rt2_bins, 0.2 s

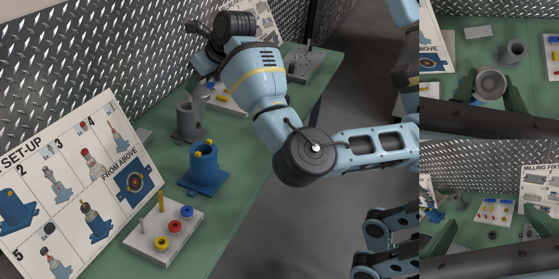R 402 -282 424, 83 38 -40, 42 -91 -1, 110. L 636 320 275, 52 -13 -84, -24 -97 0, 41. Base. Camera 198 1066 739, 38 -71 -59, -88 -48 1

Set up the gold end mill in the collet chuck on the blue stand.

0 128 128 128 128 128 128 0 111 147 114 129 128 101 182 128 128 128
